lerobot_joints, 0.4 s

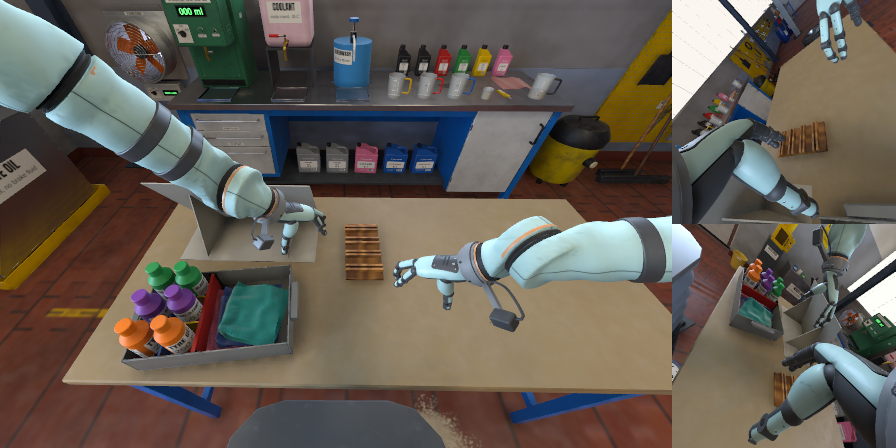R joints 82 84 -95 142 72 -39 41, 322 -159 1070, 0 1 -100, 54 84 1, 81, tips 12 -9 104, 18 85 106, 3 88 105. L joints 128 40 -142 115 -25 -6 157, 435 67 1086, 0 0 -100, -59 81 0, 81, tips 12 7 104, 18 -87 105, 3 -86 106. Torso joints 369. Base. Head 0 45. Camera 86 -2 1501, 69 0 -72, 0 -100 0
{"right_j1.pos": 81.7, "right_j2.pos": 83.6, "right_j3.pos": -94.7, "right_j4.pos": 141.6, "right_j5.pos": 72.0, "right_j6.pos": -38.9, "right_j7.pos": 40.5, "right_grip.pos": 100, "right_thumb_x.pos": 12.3, "right_thumb_y.pos": -8.6, "right_thumb_z.pos": 103.6, "right_index_x.pos": 18.1, "right_index_y.pos": 84.6, "right_index_z.pos": 105.7, "right_middle_x.pos": 3.4, "right_middle_y.pos": 87.6, "right_middle_z.pos": 105.5, "left_j1.pos": 128.4, "left_j2.pos": 40.1, "left_j3.pos": -142.2, "left_j4.pos": 115.0, "left_j5.pos": -25.3, "left_j6.pos": -6.2, "left_j7.pos": 157.5, "left_grip.pos": 100, "left_thumb_x.pos": 12.4, "left_thumb_y.pos": 7.3, "left_thumb_z.pos": 103.9, "left_index_x.pos": 17.8, "left_index_y.pos": -86.9, "left_index_z.pos": 105.0, "left_middle_x.pos": 3.1, "left_middle_y.pos": -86.3, "left_middle_z.pos": 105.5, "t1.pos": 369.3, "forward.pos": 0.0, "left.pos": 0.0, "turn_left.pos": 0.0, "pan.pos": 0.1, "tilt.pos": 45.0}

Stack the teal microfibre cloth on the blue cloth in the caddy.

{"right_j1.pos": 81.0, "right_j2.pos": 88.9, "right_j3.pos": -95.5, "right_j4.pos": 142.3, "right_j5.pos": 72.9, "right_j6.pos": -37.8, "right_j7.pos": 38.6, "right_grip.pos": 100, "right_thumb_x.pos": 12.4, "right_thumb_y.pos": -10.2, "right_thumb_z.pos": 103.2, "right_index_x.pos": 18.1, "right_index_y.pos": 89.6, "right_index_z.pos": 104.7, "right_middle_x.pos": 3.4, "right_middle_y.pos": 89.6, "right_middle_z.pos": 105.5, "left_j1.pos": 130.2, "left_j2.pos": 37.5, "left_j3.pos": -142.2, "left_j4.pos": 115.4, "left_j5.pos": -12.0, "left_j6.pos": -7.8, "left_j7.pos": 150.2, "left_grip.pos": 100, "left_thumb_x.pos": 12.4, "left_thumb_y.pos": 10.3, "left_thumb_z.pos": 102.9, "left_index_x.pos": 17.8, "left_index_y.pos": -88.9, "left_index_z.pos": 104.0, "left_middle_x.pos": 3.1, "left_middle_y.pos": -89.3, "left_middle_z.pos": 105.5, "t1.pos": 370.1, "forward.pos": 0.0, "left.pos": -0.1, "turn_left.pos": 0.0, "pan.pos": 0.1, "tilt.pos": 45.0}
